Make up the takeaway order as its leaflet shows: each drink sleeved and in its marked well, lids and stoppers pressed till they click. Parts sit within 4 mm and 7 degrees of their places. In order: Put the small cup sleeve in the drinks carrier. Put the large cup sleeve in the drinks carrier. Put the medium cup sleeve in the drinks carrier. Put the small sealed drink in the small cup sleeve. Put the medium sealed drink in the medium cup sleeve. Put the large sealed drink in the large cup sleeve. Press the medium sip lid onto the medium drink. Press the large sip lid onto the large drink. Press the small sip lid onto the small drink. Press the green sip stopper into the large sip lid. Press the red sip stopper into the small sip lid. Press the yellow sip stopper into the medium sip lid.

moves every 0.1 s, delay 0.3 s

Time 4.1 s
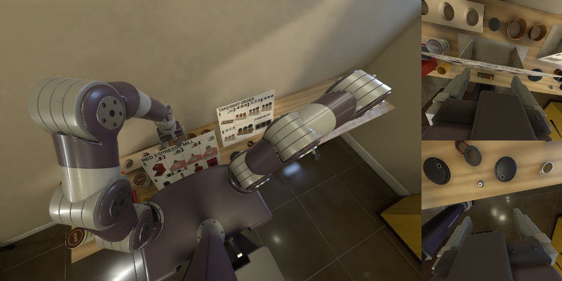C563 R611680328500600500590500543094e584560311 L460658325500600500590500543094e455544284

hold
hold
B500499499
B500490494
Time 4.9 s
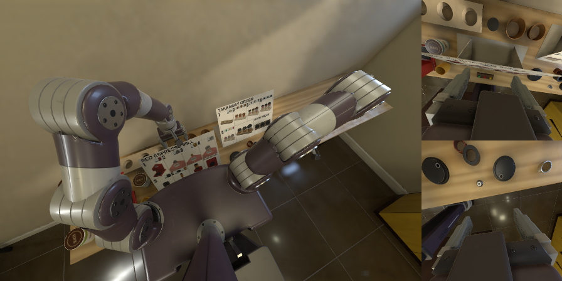C563 R612679328501600500590499543094e586561312 L461658326501600500590499543094e458544285

B501474485
hold
hold
hold
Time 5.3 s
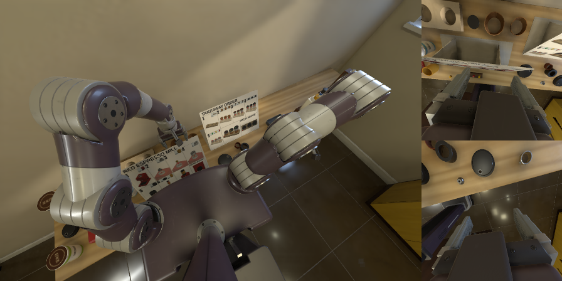C563 R609681327499600499590501543094e580560308 L459658325499600499590501543094e451544282

hold
hold
hold
hold
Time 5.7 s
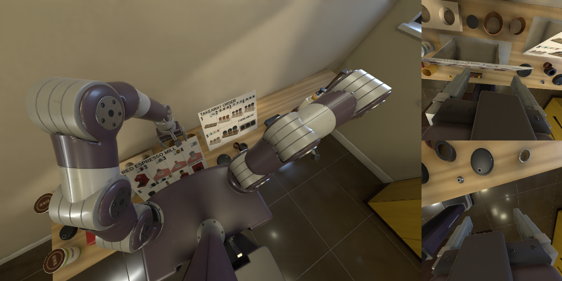C563 R611679328500600500590500543094e585560311 L461658326501600500590500543094e456544285

hold
hold
hold
L499501509501506499500
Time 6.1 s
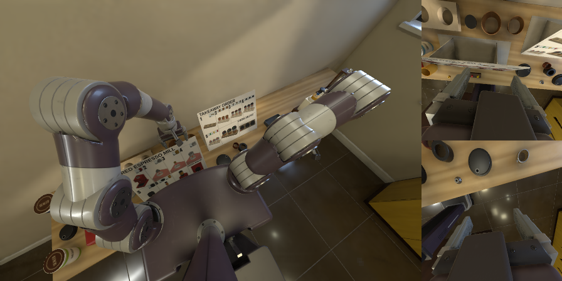C563 R610680327500600500590501543094e582560310 L460658325500600499590500543094e454544283

L499503521501513499500
L495510536501521498500
L491518547503528498500
L490529550503533498500
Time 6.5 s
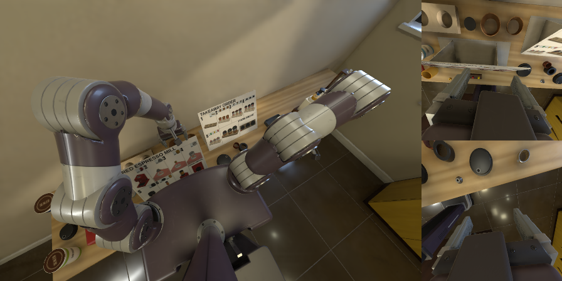C563 R611680328500600500590500543094e583561311 L460658329501600500594499535094e454545287

L494540548503535499500
R499499499 L503549542503536500500
L512555535504536501500
L518559528503536502500
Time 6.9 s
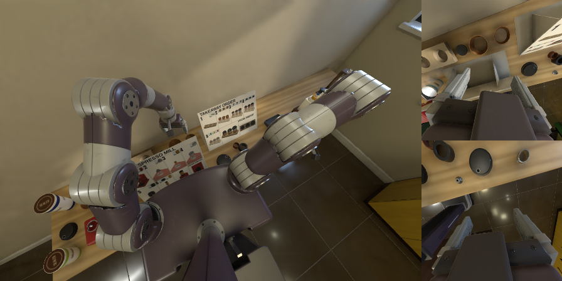C563 R611680327500600500590500543094e583560310 L457670349505600501599496490094e452560302

L521560522502535502500
L518560516501533502500
L512556511501529503500
L506543505501521502500
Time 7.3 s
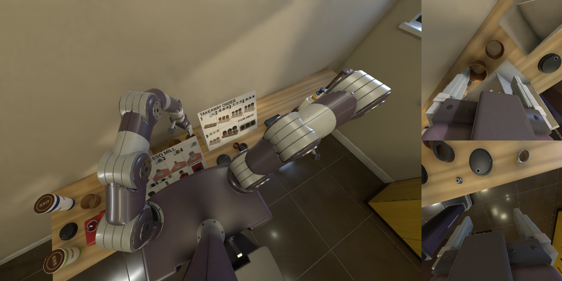C563 R611680327500600500590500543094e583560310 L463694362503600500582497442094e456585315

L503528501501513501500
L501513499
hold
L499500499501500500500
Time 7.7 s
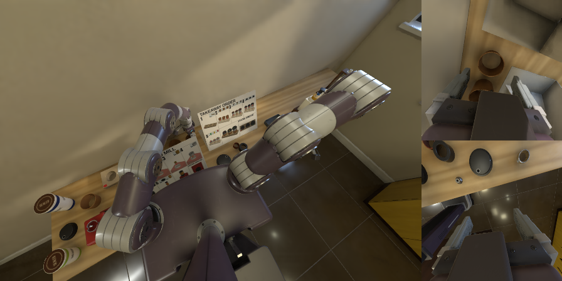C563 R610680327500600500590500543094e583560310 L466714365500600499558499419094e459604318

L499499499
L499501499
L500509500
L501519502
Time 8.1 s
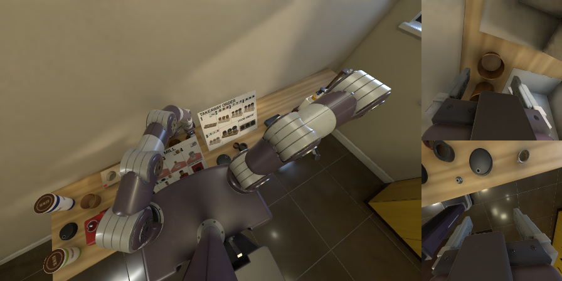C563 R610680327500600500590500543094e583560310 L466714365500600500558500419094e459605318

L501523502
L500522501
L499520500501500501500
L499519499
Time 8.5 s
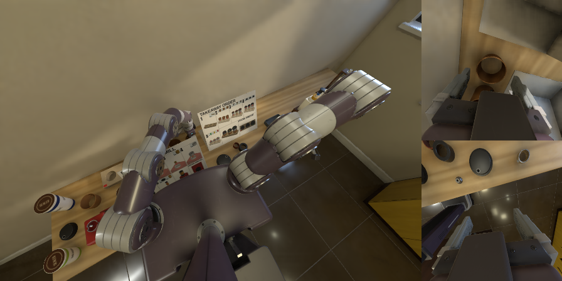C563 R610680327500600500590500543094e583560310 L466722366500600499558499419094e459612318

L500511498501500500500
L500503499
hold
hold
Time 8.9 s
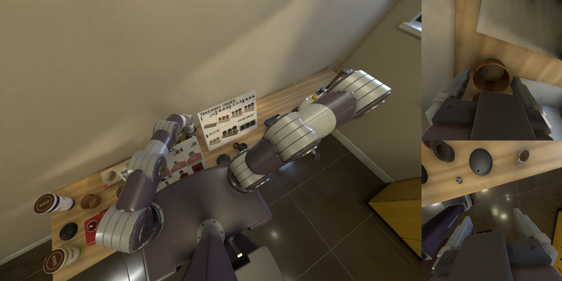C563 R610680327500600500590500543094e583560310 L466729365500600500558500419094e460621318

L499499499500500500477
hold
hold
L500499499
hold
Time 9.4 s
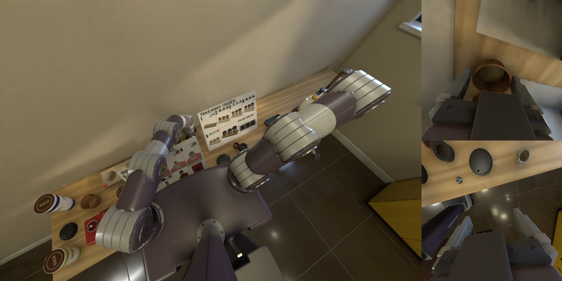C563 R610680327500600500590500543094e583560310 L466729366500600500558500419077e459621318

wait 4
L499499498
hold
L499498498
hold
hold
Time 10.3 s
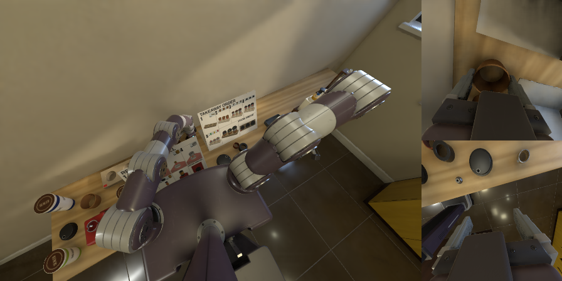C563 R610680327500600500590500543094e583560310 L466729366500600500558500419075e460621318

L500489498
L499476497500498500500
L494460494500495501500
L486449489500492502500
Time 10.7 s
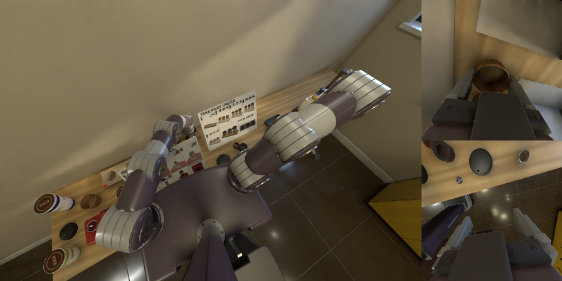C563 R610680327500600500590500543094e583560310 L466728365500600500558500419075e460619318

L474447481500491502500
L462452473499490502500
L451464467498489502500
L445474465498488502500
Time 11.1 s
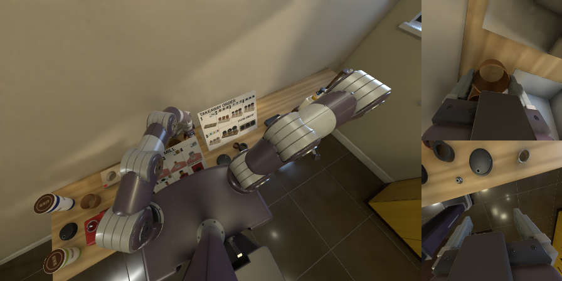C563 R610680327500600500590500543094e583560310 L462711363498600502565502424075e457596317

L441483464499488502500
L440488465499487502500
L439492465499487501500
L438494465499487501500
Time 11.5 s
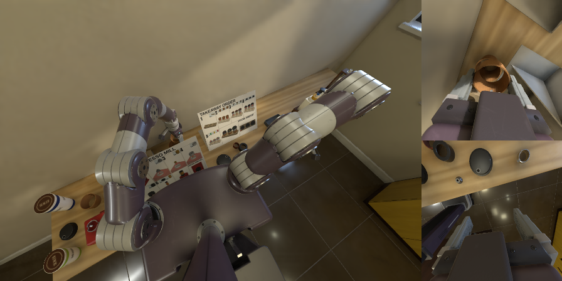C563 R611680327500600500590500543094e583560310 L440697348496600501577504436075e444579311

L437497466499486501500
L437499466499486501500
L437500467499485501500
L436502467500485501500
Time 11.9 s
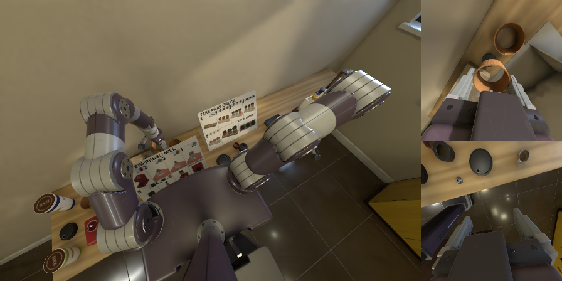C563 R611680327500600500590500543094e583560310 L418694335495600499586504450075e427574305

L436504468500485500500
L437505468500484500500
L437508468500484500500
L438511468500484500500
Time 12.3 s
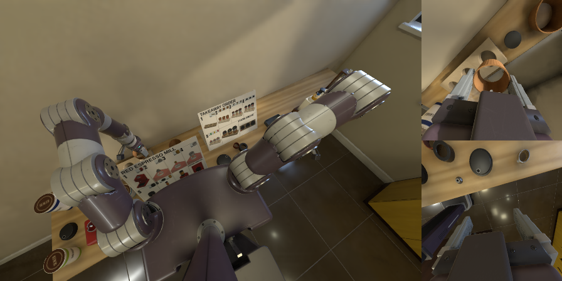C563 R611680328500600500590500543094e584561310 L390695320496600498596503471075e410575296

L439515468501483500500
L441518469501483500500
L447525471501483500500
L456529475501485500500
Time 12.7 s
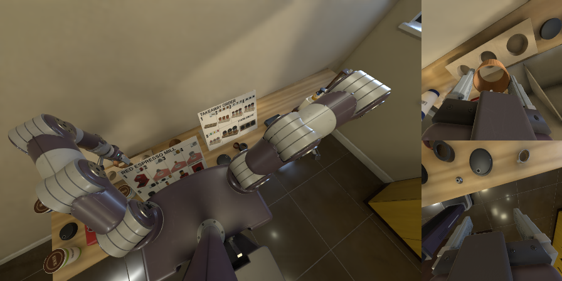C563 R611680328500600500590500543094e584561310 L368699309498600498600501491075e393582286

L473527484501489501500
L487522492501493501500
L496512497
hold
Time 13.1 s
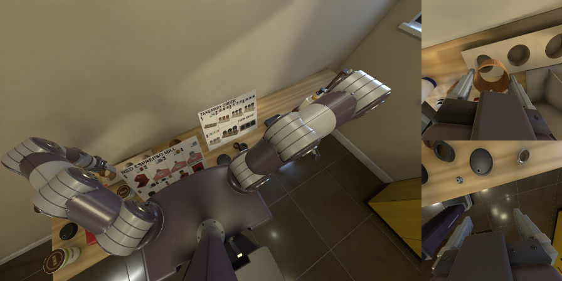C563 R611680328500600500590500543094e584561311 L349710298501600499599500514075e383596278

hold
hold
L498505500
L496511500500499500500
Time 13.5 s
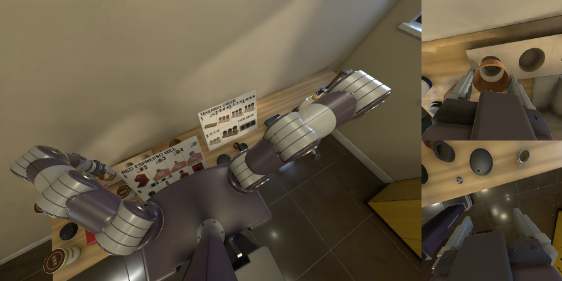C563 R611680328500600500590500543094e584561310 L347714297499600500598501518075e382599277

L497513500
L499512500
L500507499
L500502499
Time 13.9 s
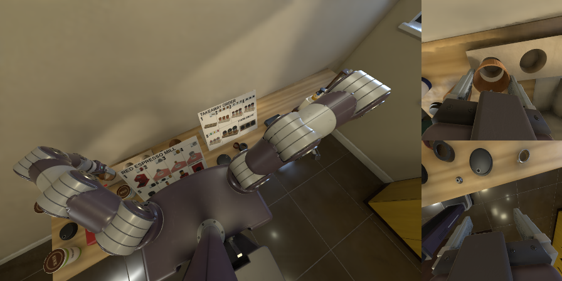C563 R611680328500600500590500543094e584561311 L346717297500600500598500519075e381603278

hold
hold
hold
L500499499500500500518
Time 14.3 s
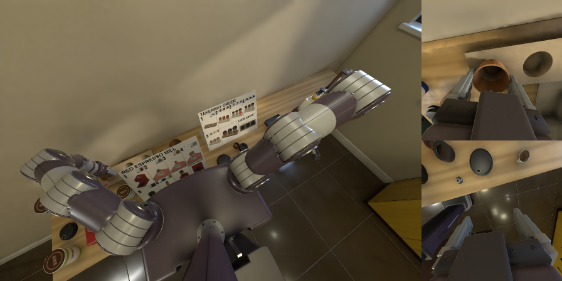C563 R611680328500600500590500543094e584561311 L346720297499600500598501519075e381605278

hold
hold
hold
hold
hold
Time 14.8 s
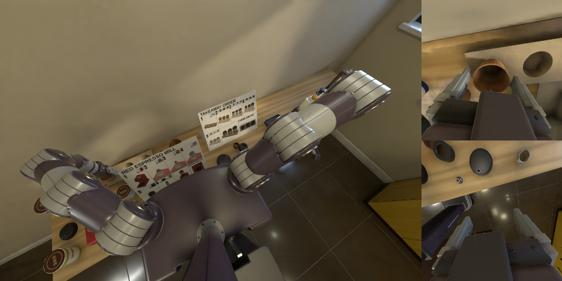C563 R611680328500600500590500543094e584561311 L346720297499600500598501519093e381605278

L500498499
L500489499
L502479500500501500500
L510469504499505499500
L520464508498510498500
L536469516497514497500
L551480523496516497500
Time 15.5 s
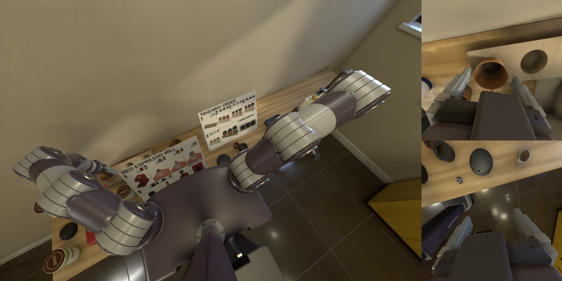C563 R611680328500600500590500543094e584561311 L349710298500600499599500514093e383597278

L559487527497517497500
L561489528498516497500
Re499500500 L561490527498515497500e532483527
L560491527499515497500
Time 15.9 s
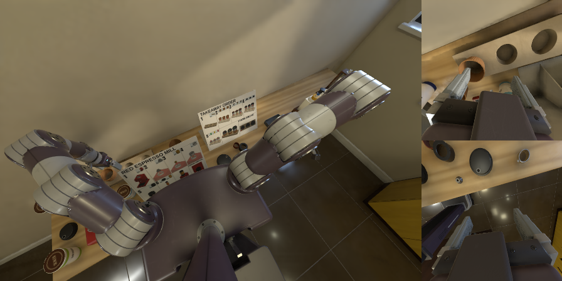C563 R611680328500600500590500543094e584561311 L366703307502600495600498494093e393585287

L560493528500514497500
L560495529501513497500
L560497529501512498500
L560499530501511498500
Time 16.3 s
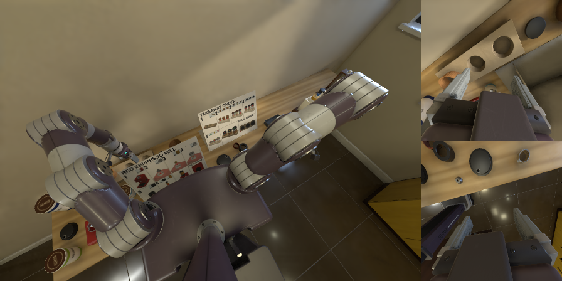C563 R611681328500600500590500543094e584561310 L390700319503600492596495473093e407580298

L559502531502510499500
L558506531503510499500
L557511531503510499500
L555516531504508500500
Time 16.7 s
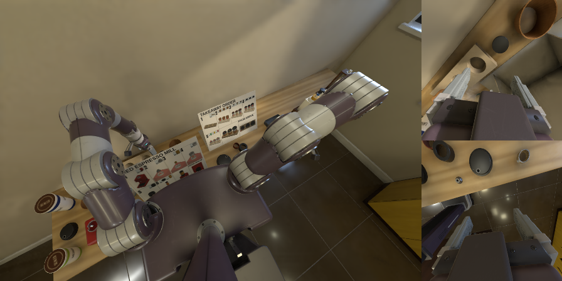C563 R611681328500600500590500543094e583561310 L414699332503600493591495458093e423579307

L548523528504507501500
L539528523504506501500
L524526514504504500500
L510520506503502500500
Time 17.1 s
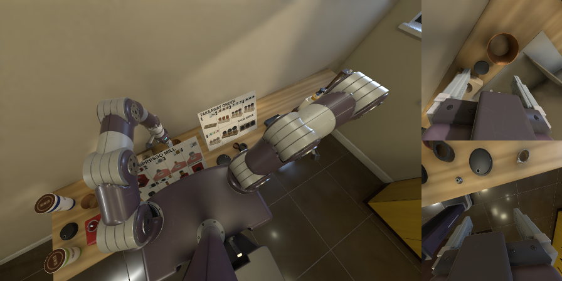C563 R611681327500600500590500543094e583561310 L435706346501600497585498447093e439587314

L503512501
hold
L500500499
hold
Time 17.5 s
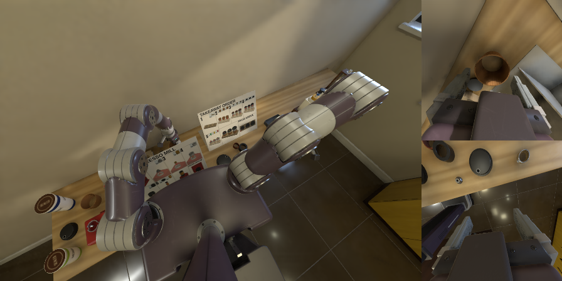C563 R611681327500600500590500543094e583561310 L442715350499600499583500444093e444595316

L500500499
L499506499
L499513499
L499518499
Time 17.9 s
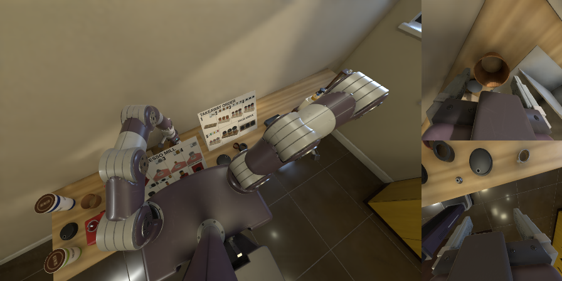C563 R611681327500600500590500543094e583561310 L442715350500600500583500444093e444596316

L500519499
L500512499
hold
hold
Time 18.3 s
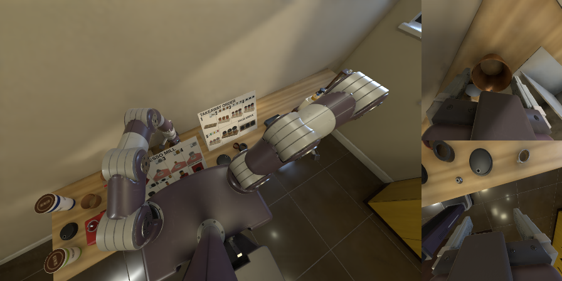C563 R611681327500600500590500543094e583561310 L442723350500600499583500444093e444602317

hold
hold
L499499499500500499490
hold
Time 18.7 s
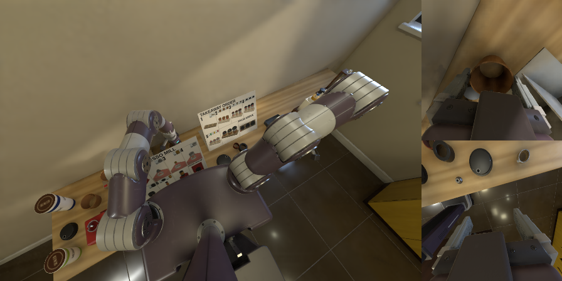C563 R611681327500600500590500543094e583561310 L442723350500600500583500444093e444603317

hold
hold
hold
hold
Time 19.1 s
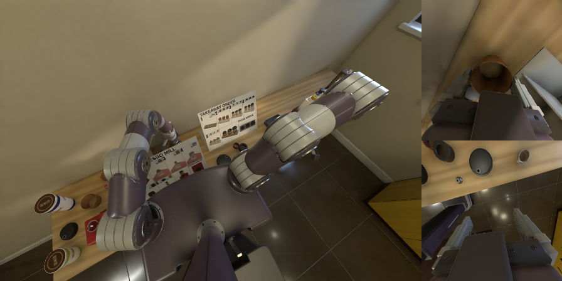C563 R611681327500600500590500543094e583561310 L442723350500600500583499444087e443603317

L500491499
L498481498501501500500
L487471493500503500500
L474468486500505500500
L461470480500507500500
L452476475499507500500
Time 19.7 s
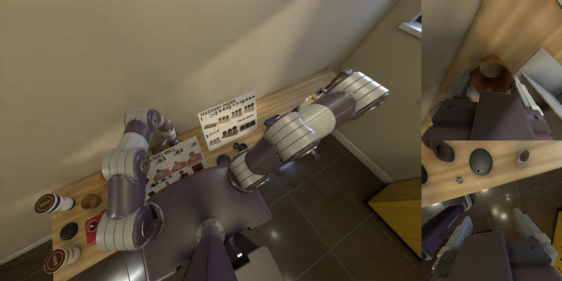C563 R611681327500600500590500543094e583561310 L441718349500600501582500443087e442596316

L447482473499507500500
L445485472499507501500
L444488471499507501500
L445492472499507501500
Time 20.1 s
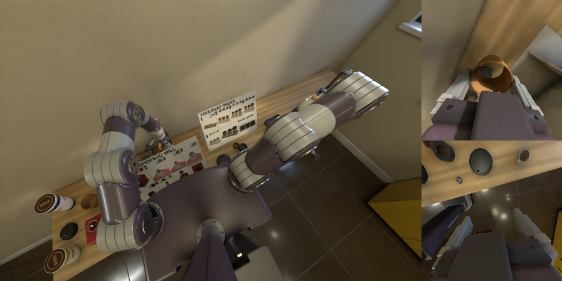C563 R611681327500600500590500543094e583561310 L425707341501600501576500435087e429585310

L450502475499507501500
L459511479499506501500
L475515487500504501500
L489515494
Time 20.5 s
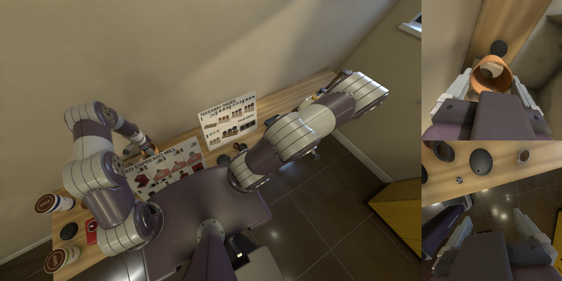C563 R611681328500600500590500543094e583561310 L403703330501600500569500428087e414582303

L497510497500501500500
hold
hold
hold
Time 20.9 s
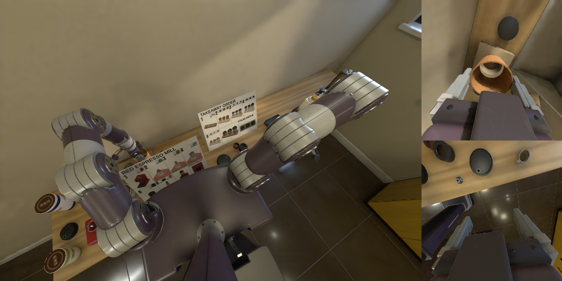C563 R611681328500600500590500543094e584561310 L395709325501600500565499424087e409587301

L498505498
L498510497500500501500
L498512498
L499511499
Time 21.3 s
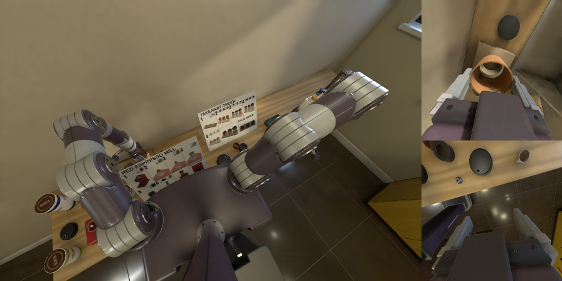C563 R611681328500600500590500543094e583561310 L394710325501600500565499424087e409588302

hold
hold
hold
L500500498
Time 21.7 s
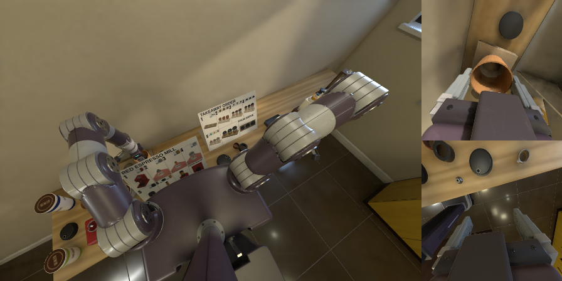C563 R611681328500600500590500543094e584561310 L394714325500600500565500424087e409592302

L499500498500500500514
hold
hold
L500499499
L500497499
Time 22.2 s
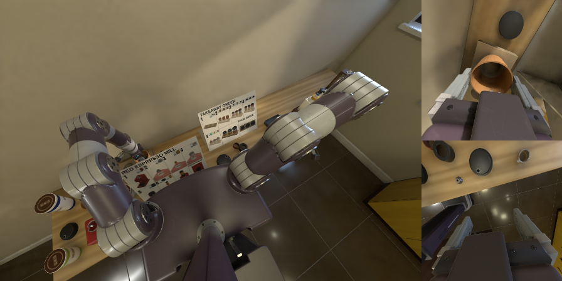C563 R611681328500600500590500543094e584561310 L394714324500600500565500424094e408592302

L500489499
L498479497500499499500
L489471489500492500500
L478470477500484500500
L464479464500479500500
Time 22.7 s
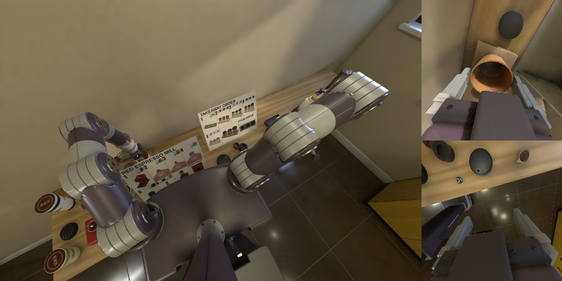C563 R611681328500600500590500543094e584561310 L394711324500600500565500424094e409588301

L454491455500476500500
L450499451500474500500
L449502450500473500500
L449505450499473500500
